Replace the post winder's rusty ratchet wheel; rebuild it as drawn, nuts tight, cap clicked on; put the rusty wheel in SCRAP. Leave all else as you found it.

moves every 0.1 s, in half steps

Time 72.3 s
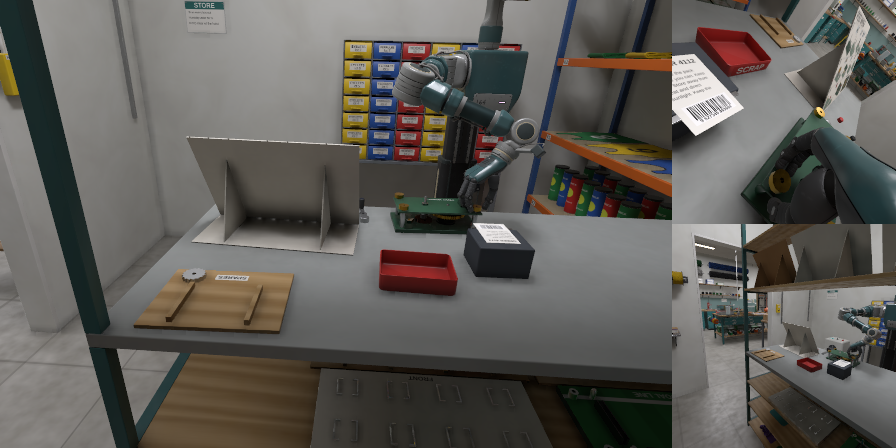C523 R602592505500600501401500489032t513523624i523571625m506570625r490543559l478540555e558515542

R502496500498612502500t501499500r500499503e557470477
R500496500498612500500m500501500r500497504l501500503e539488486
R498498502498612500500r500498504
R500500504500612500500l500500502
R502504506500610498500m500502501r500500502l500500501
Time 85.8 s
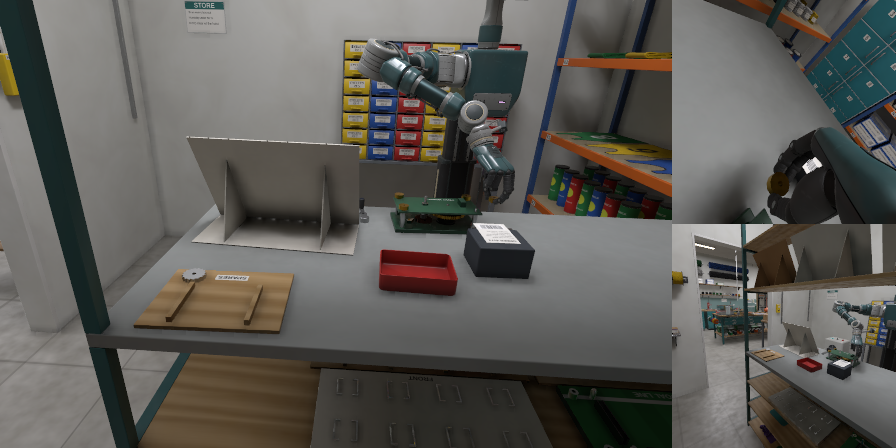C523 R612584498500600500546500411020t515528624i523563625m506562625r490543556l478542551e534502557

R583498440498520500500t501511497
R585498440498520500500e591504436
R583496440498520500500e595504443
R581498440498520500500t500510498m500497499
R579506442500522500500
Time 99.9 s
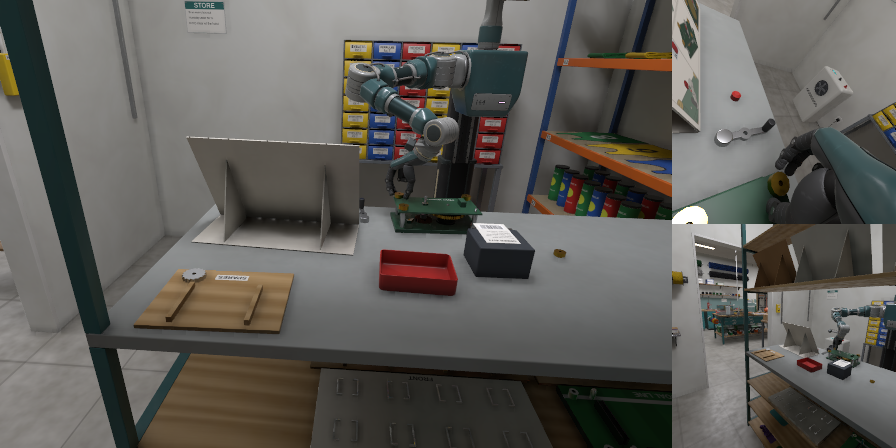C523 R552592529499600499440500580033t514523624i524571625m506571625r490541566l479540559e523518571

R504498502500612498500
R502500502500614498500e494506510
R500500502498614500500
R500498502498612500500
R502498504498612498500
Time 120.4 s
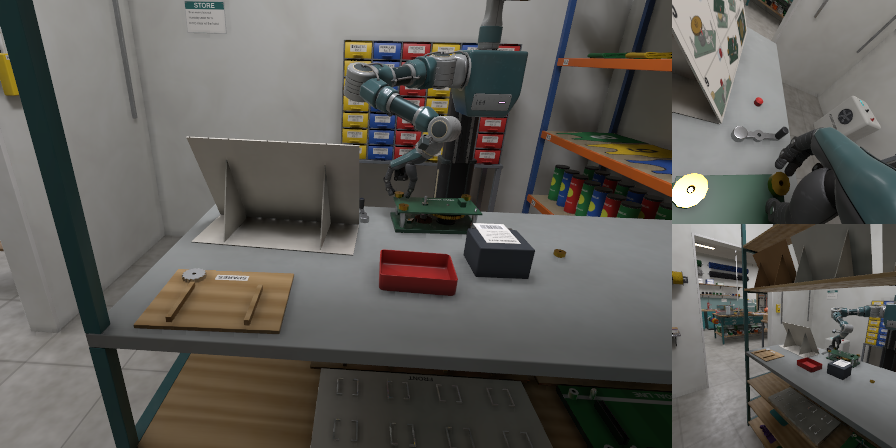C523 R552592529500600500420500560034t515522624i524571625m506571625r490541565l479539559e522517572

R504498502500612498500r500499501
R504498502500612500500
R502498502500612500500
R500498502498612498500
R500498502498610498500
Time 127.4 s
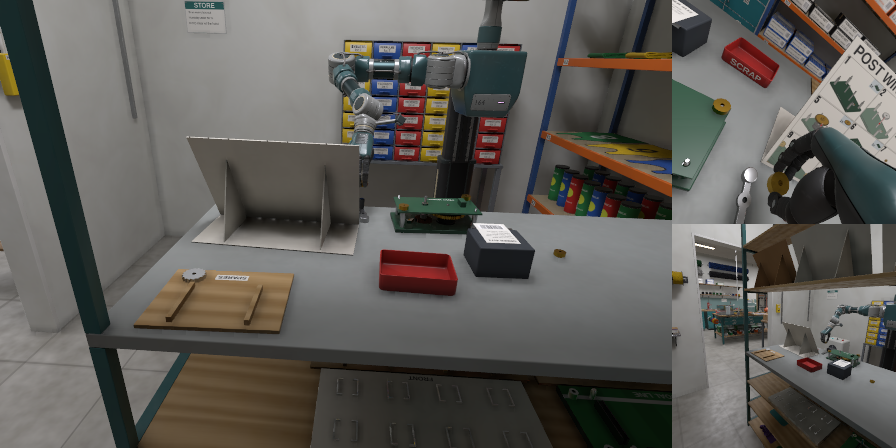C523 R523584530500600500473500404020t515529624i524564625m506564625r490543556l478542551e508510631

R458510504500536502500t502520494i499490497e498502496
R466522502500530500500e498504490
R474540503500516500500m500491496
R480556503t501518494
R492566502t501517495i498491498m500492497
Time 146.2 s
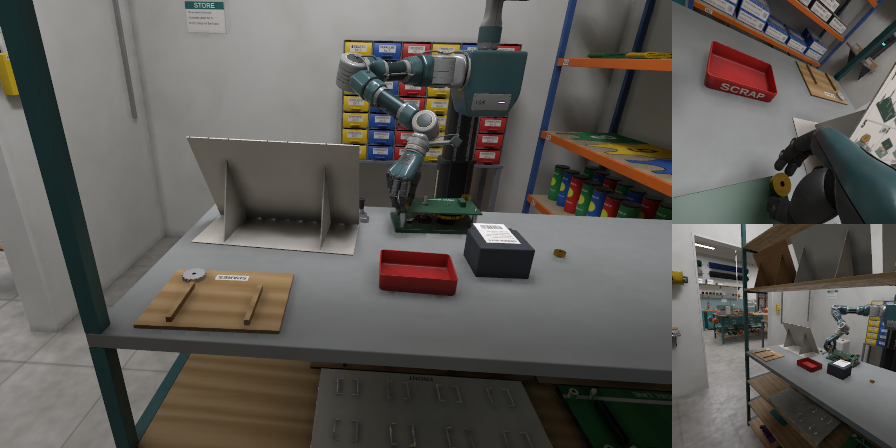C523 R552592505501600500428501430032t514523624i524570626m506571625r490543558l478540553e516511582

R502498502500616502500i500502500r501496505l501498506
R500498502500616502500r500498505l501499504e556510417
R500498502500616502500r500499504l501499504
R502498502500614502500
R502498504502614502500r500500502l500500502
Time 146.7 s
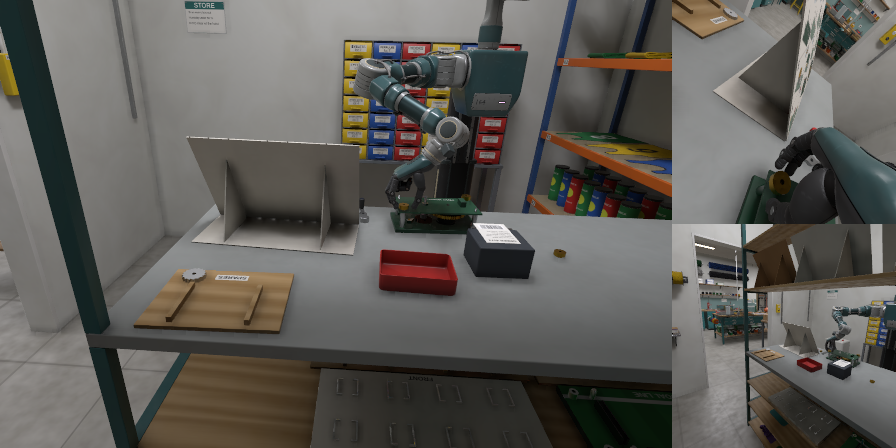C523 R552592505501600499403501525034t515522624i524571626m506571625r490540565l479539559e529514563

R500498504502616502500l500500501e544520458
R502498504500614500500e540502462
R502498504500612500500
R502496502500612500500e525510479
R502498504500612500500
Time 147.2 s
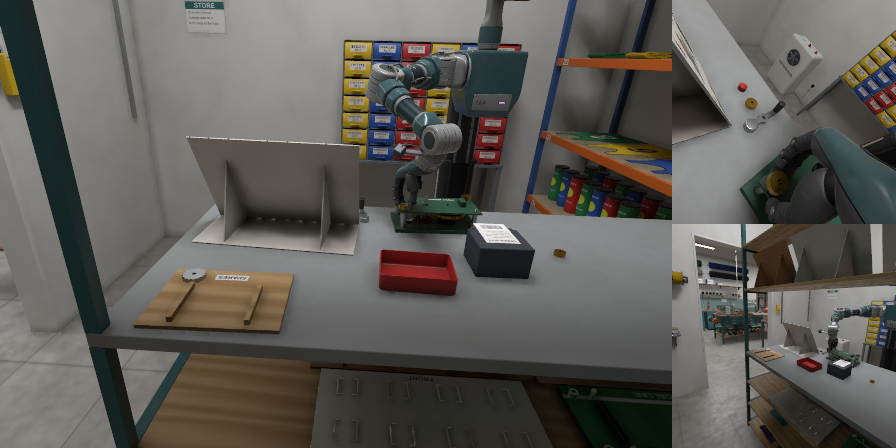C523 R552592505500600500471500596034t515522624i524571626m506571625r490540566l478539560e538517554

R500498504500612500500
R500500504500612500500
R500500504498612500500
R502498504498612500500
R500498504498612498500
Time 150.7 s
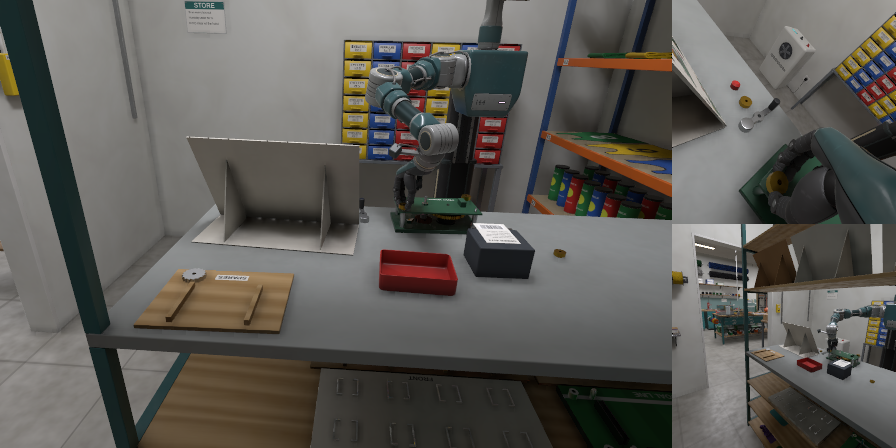C523 R552592505501600500459500591018t515530624i524565626m506563624r489542558l478541552e538520555

R502498502500382504500t501521493
R502498500500384504500t501518494i498488496m499493497r500501498
R502498500498384502500t501514496i498490497m499495498
R502498500498384500500t500510498i498492498m500496499
R502498500498382500500t501508498i499493498m500497499
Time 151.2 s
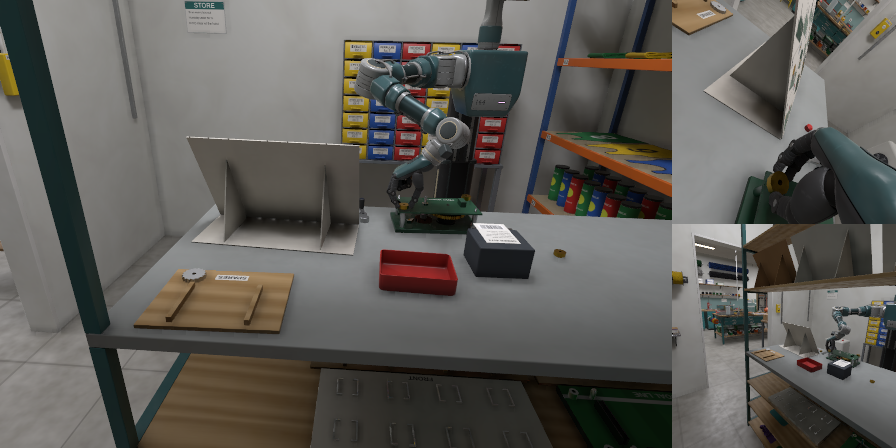C523 R552592505500600500401500511019t514530624i524565626m506563625r490543556l478542551e530514562

R504498500498382502500t501507498
R504498500498384502500t501506498i499494498m500498499e447480569
R504500500500384500500t501505499i499495499
R504498500500384500500t502507499i499494499r500500501
R504498502500384500500t503511497i499492498m500495498
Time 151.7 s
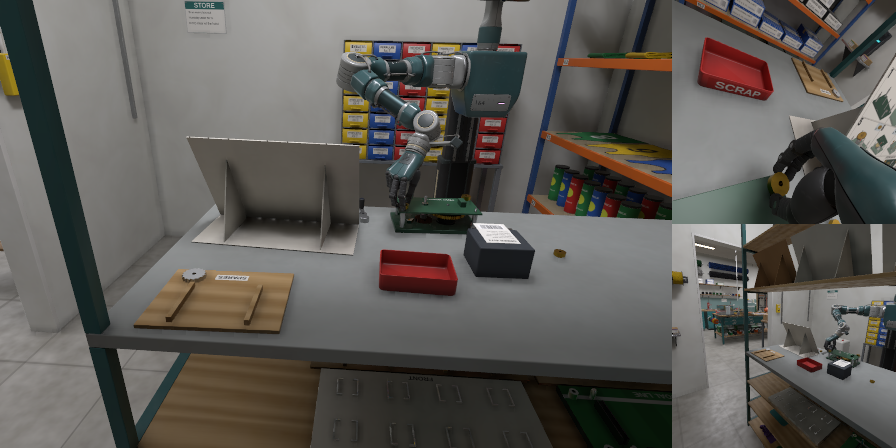C523 R552592505500600500441500419020t513529624i524564626m506563624r490543556l478542551e517510581

R506500502500388500500t503514496i499491497m500494498
R506500502498402500500t503511497i499492498m500495499r500500499e475496563
R506500502498418500500t503510498i499493498m500496499
R506500502500428500500t503509498i499494499m500497499
R506498502500462498500t501504499i500497499m500499499
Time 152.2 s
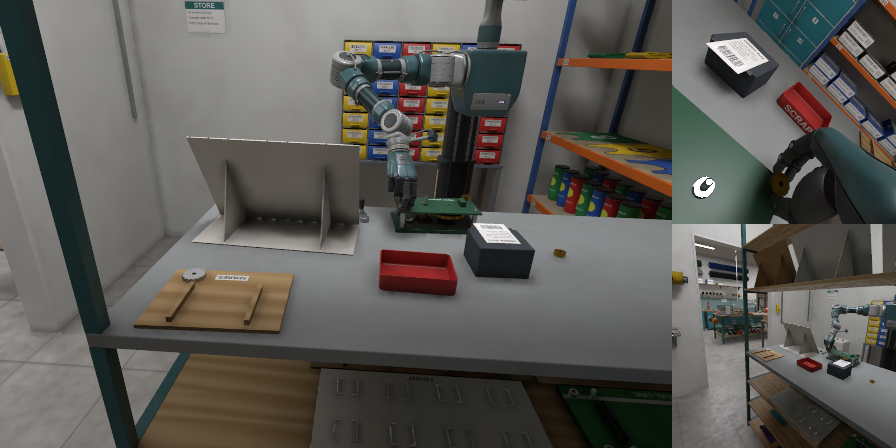C523 R552592505499600500515500401019t513529624i524563626m506563624r490543556l478541551e511510595

R506498502500504498500t500501500i500501500m500501500r500500501
R506498502500546498500t500499500
R506498502500574500500i500502500m500502500
R504498502498590500500t501498500i500503500m500502500
R502500500498602500500t501497500i500505500m500503500
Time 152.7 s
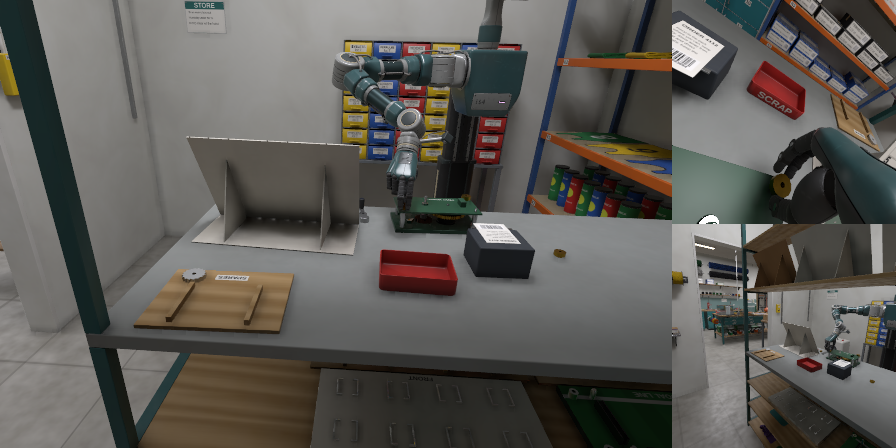C523 R553591505500600500463500407025t512526624i524566626m506567625r490543557l478542551e512511590

R500500502500612500500t501496500i500506500m500505500r500500502l500499501
R500500502500616500500t502497500m501505500r500497504l501498505e549504404
R502498502500616502500t502498500m501503500r500499504l500499504
R500496500500616502500l501499503
R502498504502616502500m500499500r500500502l500500502
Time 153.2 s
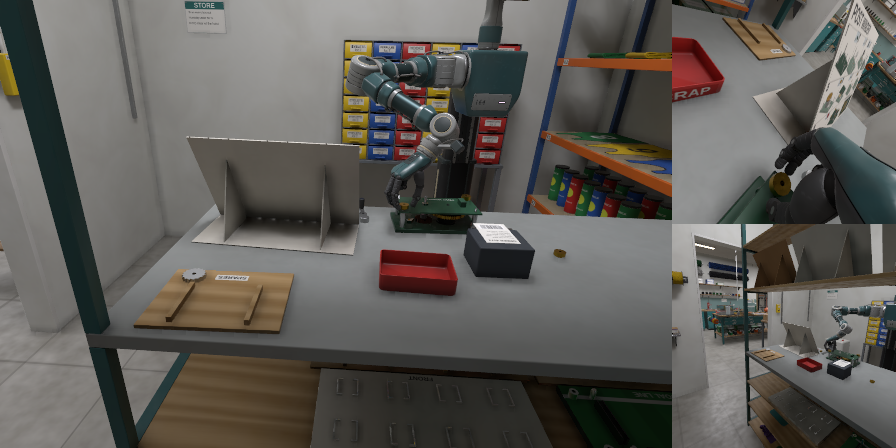C523 R552592505501600499402501482034t514523624i524572626m507572625r490542561l478540556e524512569

R502498504502616502500r500500502
R502500504500616502500r500500502l500500502
R502500504500616500500r500500502e546514454
R502498504500614500500r500500502l501500502e542496460
R502496502500614500500
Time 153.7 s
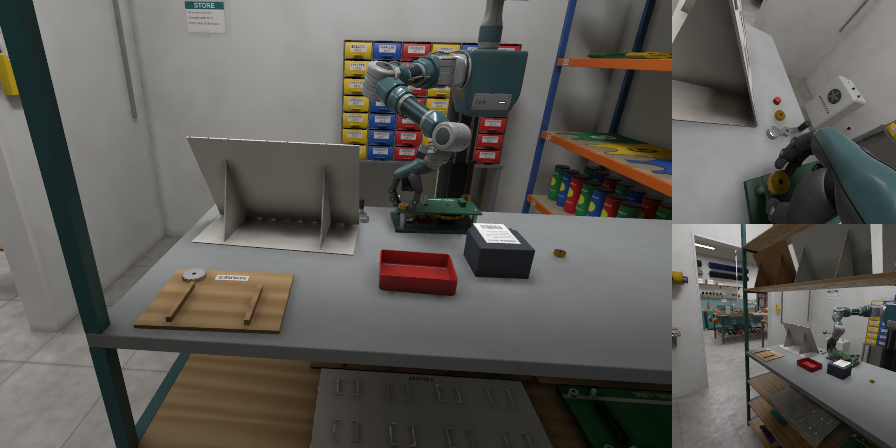C523 R552592505500600499434501575034t515523624i524572626m506571625r490541564l478539559e535516556

R502498504500614500500r500499501
R502498504500612500500r500499501
R500498504500610500500e502516502
R500500504500612498500
R500498502498612498500
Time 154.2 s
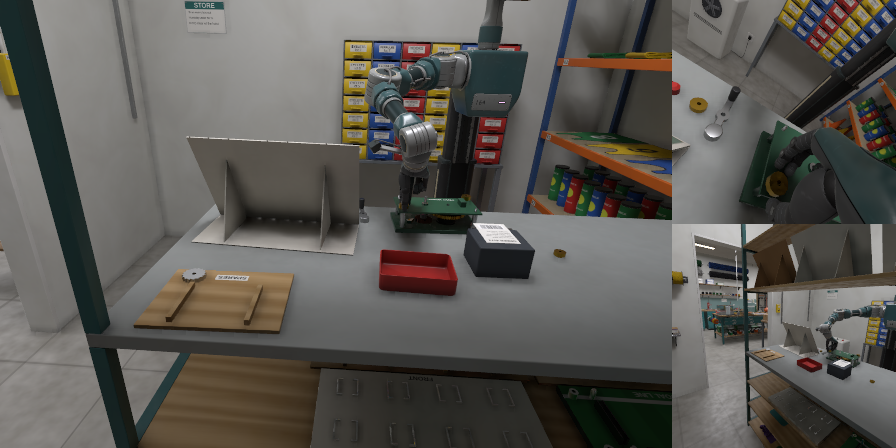C523 R552592505500600500530500596034t515523624i524572626m506571625r490540566l479540559e537520556

R500498504498612500500
R502498504498612500500
R502500504498612500500
R502498502498612498500
R500498502498612498500
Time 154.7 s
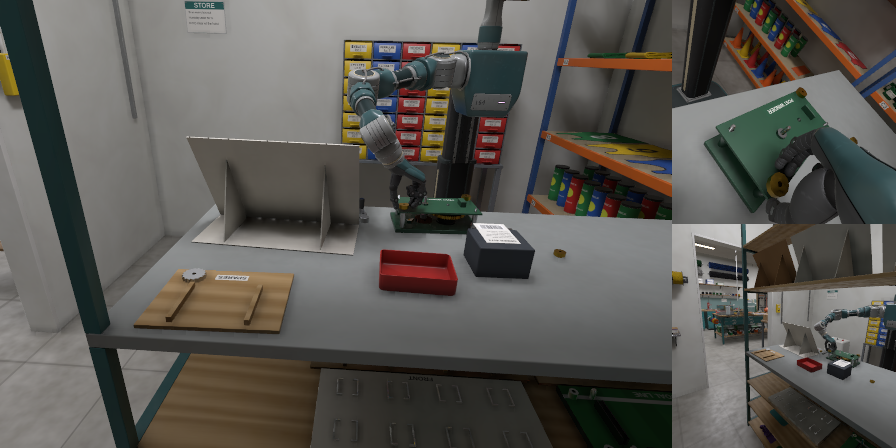C523 R552592505500600501597500525034t515523624i524572626m506571625r490540566l479540559e524521570

R502498504498612500500
R502498504496612500500
R504498504496606500500t500504500i500495500m500497500
R502498504496592500500t500505500i500494500m500496500
R504498502496580500500i499494500m500496500
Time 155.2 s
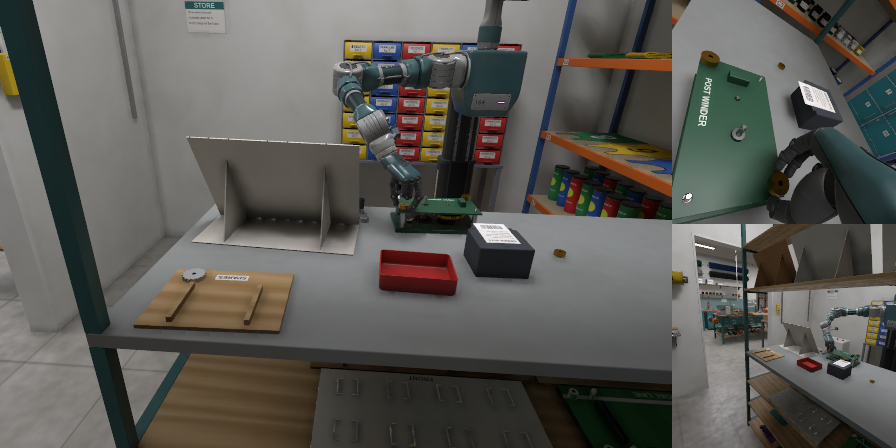C523 R552592505500600501578501438026t515526624i524567626m506568625r490540566l479540559e512517591

R504498502496566500500t500504500i499496500m500496500
R506498502498540500500t501506499i499496499m500497499
Rt503524492i499488496m499490496r500500498l500500498
Rt505537483i498481492m499484492r500500497
Ri498482493m499485493l501500497
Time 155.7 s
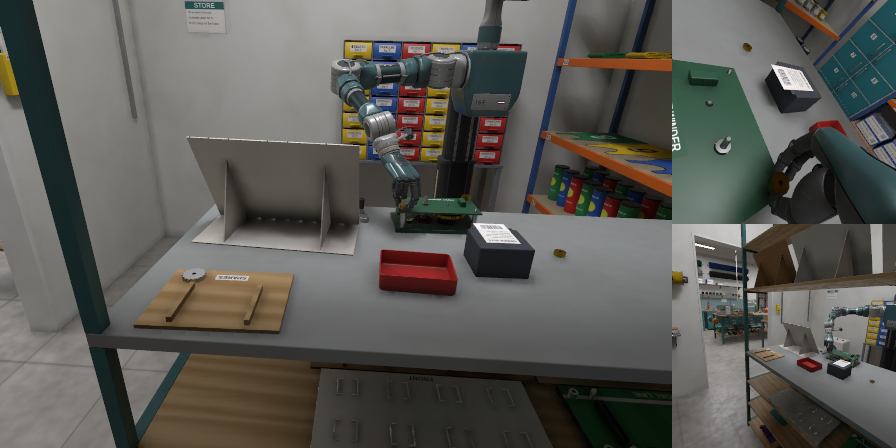C523 R552592505500600500561500421019t514530624i525563625m506563624r490540563l478540557e511515596

R504496502500492500500t505533486i497483494m500487494r500500497
R504496502500468500500t504530488i497485495m500488495r500500497l501501498
R504498500500442502500t504526490i497487496m500489496l500500498
R506498502500428500500t503520494i498490497m500493498r500500497l500500498
R506498502500412500500t502514496i498493498m500496499l500500498
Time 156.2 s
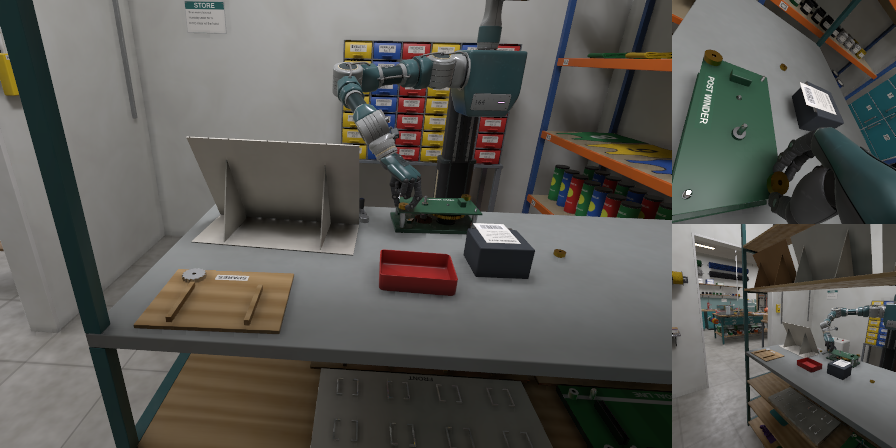C523 R552592505499600500588500452019t515529624i524564625m506563624r490540559l479540554e512517591

R506498502502394500500t501510498i498494499m500498500r500501497l500501498
R506498504502386500500t501508498i499495499m500499500l500501498
R506500504502384500500t501508498l500501498
R504500504502384502500t500508498i500496499r500501499
R504500504502382502500e571504407
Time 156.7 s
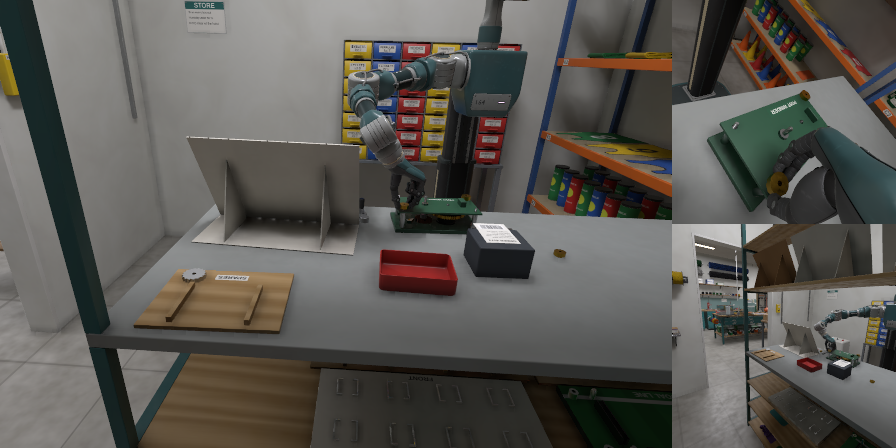C523 R552592505500600499587500550021t515528624i524564625m506563624r490542557l478541551e524523570

R504498504502382502500t500511497i499495498r500501499
R504498504502384502500t500512497i499494498m500498499r499501499
R504498504502384504500t500513496
R502498504502384504500t500516496i499492498m500496499
R502498504502384504500t500517495i498491498m500496499
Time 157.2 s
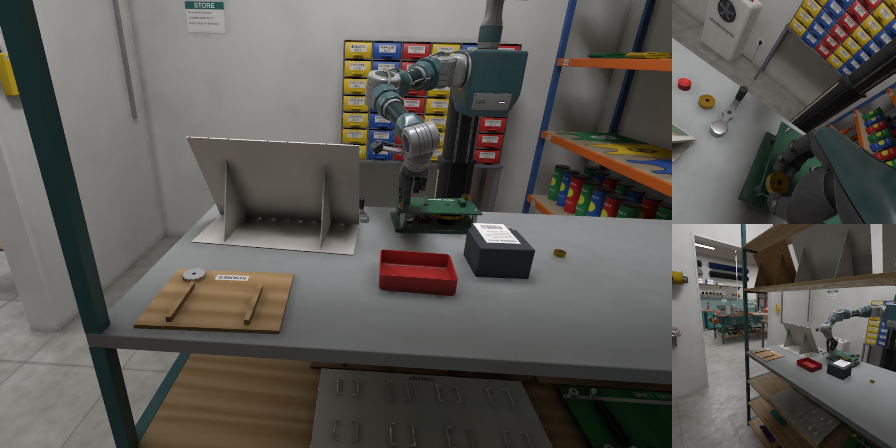C523 R552592505501600499501501600019t515529624i524564625m506563624r490542556l478541551e537521556

R502498502502382504500t500518495i498490497m500495498
R502498502500382504500t500515495m500496498
R500498502500384502500t499512497i499492498m500497499
R500498502500384502500t499510497
R502498500500384502500m500497499
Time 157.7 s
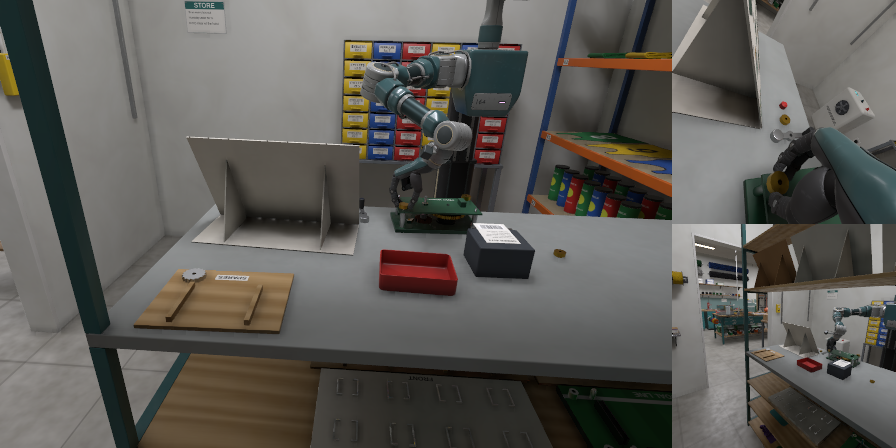C523 R552592505500600500414500551020t514530624i524565626m507564625r490542556l478541551e534516557

R502498500500384502500t500509498
R502498500500384502500t501508498m500497499
R502498500500384500500i499493498
R504498500500386500500t502508498i499494498m500498499
R504498500500386500500
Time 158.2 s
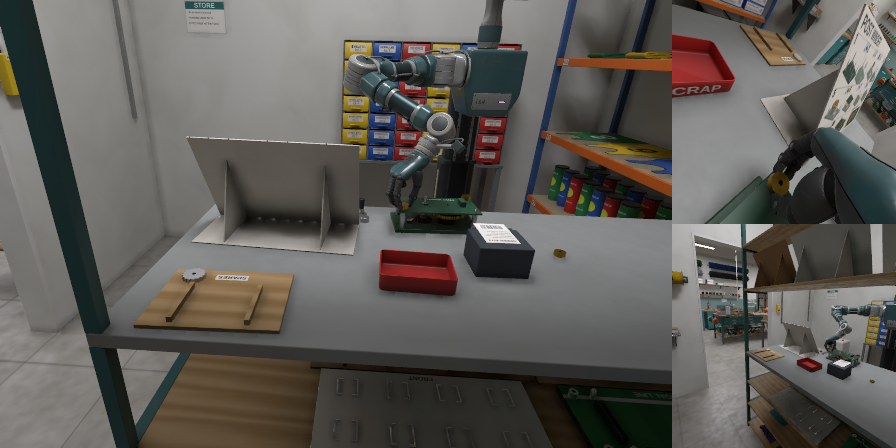C523 R552592505500600500412500452020t513529624i524564625m507564625r490542556l478541551e522512571

R504498500500384500500e448488588
R504498500500384500500m500497499r500501500
R504498502498386500500t503510497
R504498502498400500500t503514496i499492498m500495498
R504498502498418500500t503516496i499491498m499494498
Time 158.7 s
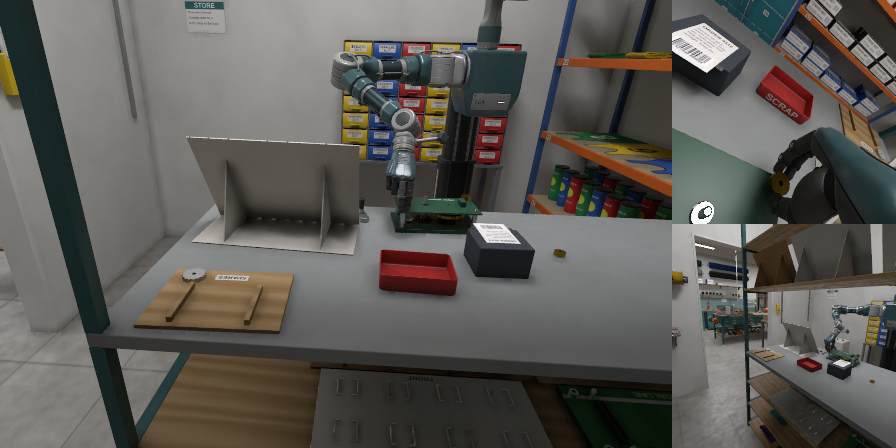C523 R552592505499600500490500400020t514529624i523564625m507564624r490543556l478541551e512510592

R506500502500428498500t503517495i499490497
R506498502500458498500t502508498i499496499m500497499
R504496500498500500500t501500500i500501500m501501500
R506498502500540500500t500499500i500502500m501502500
R506498502500570500500t500499500i500503500m500503500
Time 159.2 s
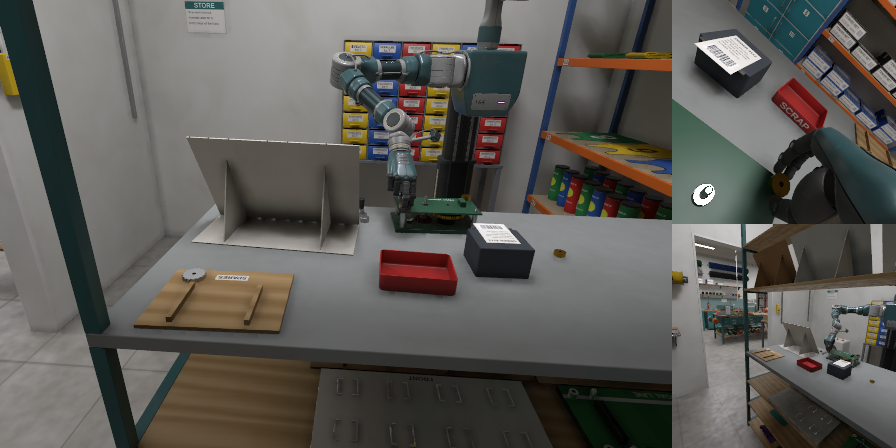C523 R552591505500600501497501400023t513527624i523565625m507566625r490543556l478541551e511510595

R504498500500590500500t501499500i500503500m500502500
R502498500498602500500t501497500i500504500m500503500e525502433
R500500502498610500500t501496500i500505500m500505500r500500503l501498502
R500498502500616502500r500498506l501498505
R500498502500616502500t501498500r500499504l501498505
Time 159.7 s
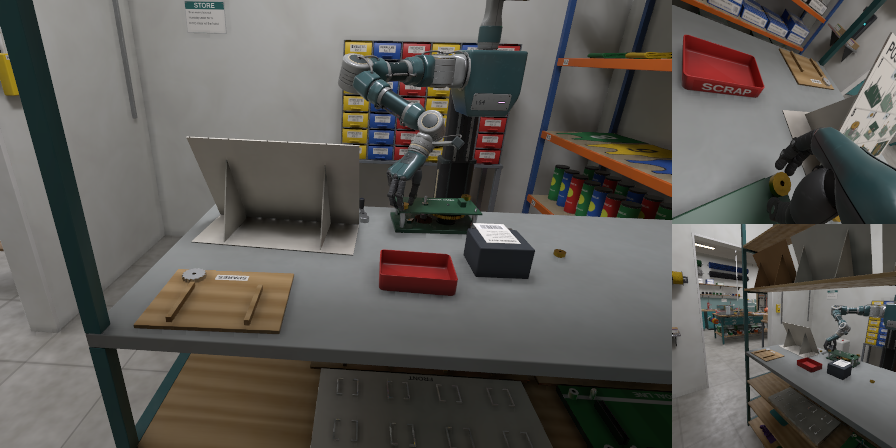C523 R552591505501600500418501443033t514523624i523571625m506572625r490542560l479539554e518511578

R502498502500616502500m500500501r500498505e556512415
R502498502500616502500l500500502
R502498502500616502500r500498504l500500502
R500500504502616502500r500500502
R500500504502614502500r500500502l500500502e546514454
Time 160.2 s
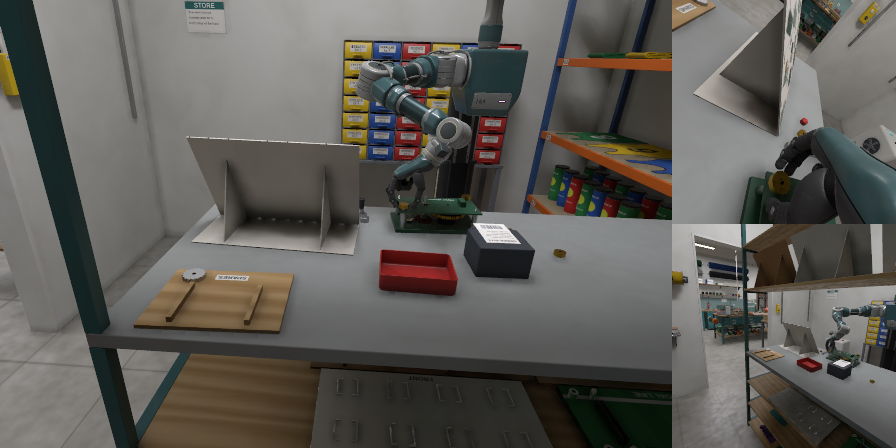C523 R552592505501600500409501541034t514523624i523571625m506571626r490540565l478539558e531516561

R502498504502614502500e544496458
R502496504500614500500e538486464
R502496504500612500500
R500498502500612500500
R500500504500612500500
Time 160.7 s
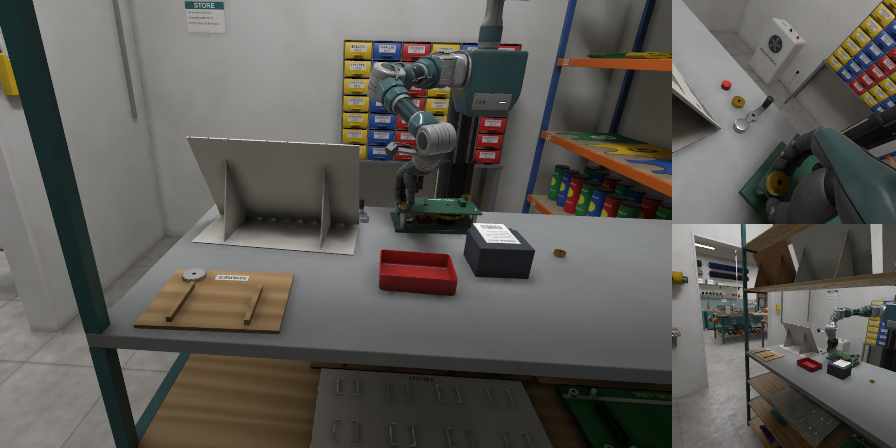C523 R552591505500600500487500599034t514523624i523571625m506571626r490540566l478539559e539516554

R502498504498612500500e490512508
R502498504498612500500
R500498504498612500500
R500500504498612498500
R500498504498612498500
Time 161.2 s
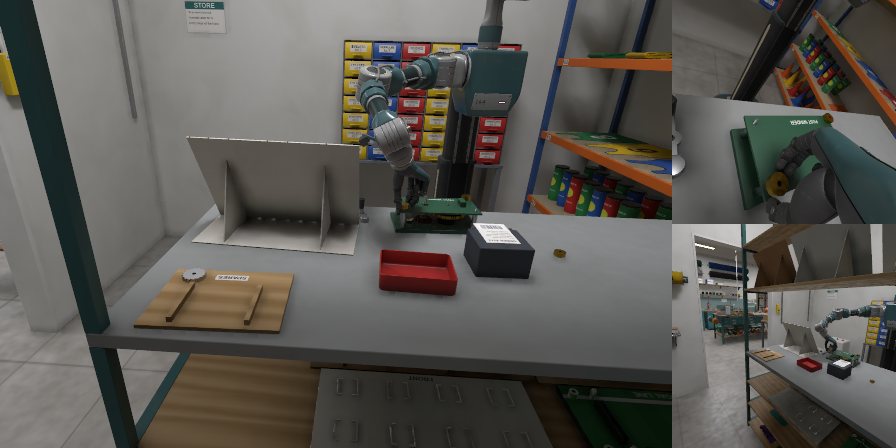C523 R552591505499600500578501563034t515523624i523571625m506571626r490540566l478539559e531519562

R500498504498612498500
R502498504498612500500
R502498504498612500500
R502498502496612500500
R502498502496608500500t500503500i500497500m500496500
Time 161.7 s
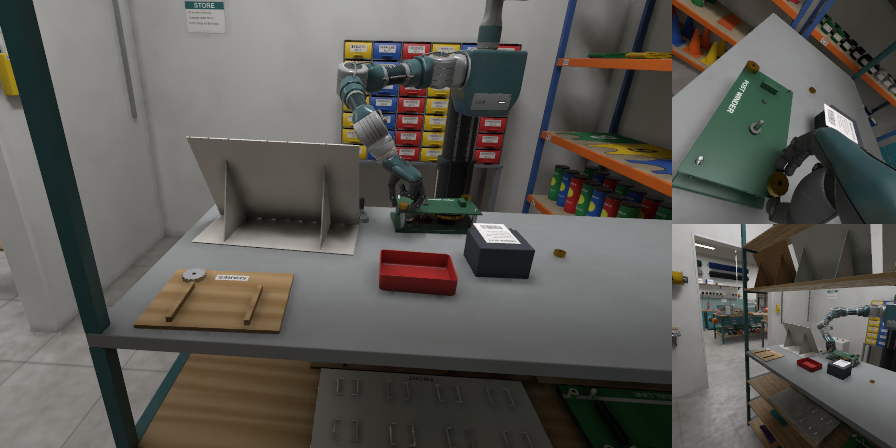C523 R552591505499600501595501467033t515523624i523571625m506571626r490540566l478539559e516517583

R504498504496594500500t500504500i500495500m500494500
R504498504496580500500i500495500m500494500
R506498504496568500500t500504500i500495500m500496500
R506498504498542498500t500504500
Rt501511497i500494498m500494497r500500499
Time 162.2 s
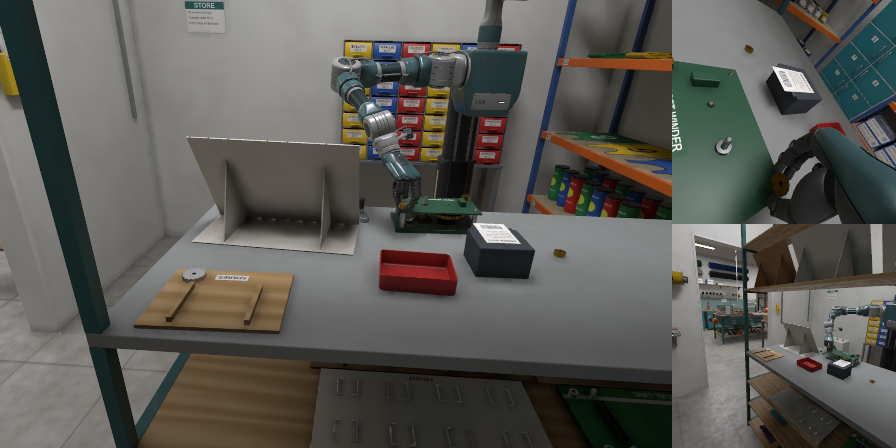C523 R552591505500600500561500421023t514527624i523565626m506565626r490540566l478539559e511514596

Rt503525491i499488496m499486494r500500497l501501498
Rt504532487i498485494m499483492
Rt503528489i498488496m499486494r500500497l501501497
R504496500t503527490m499485494r500500497
Rt503523492i498490497m499487495l500500498
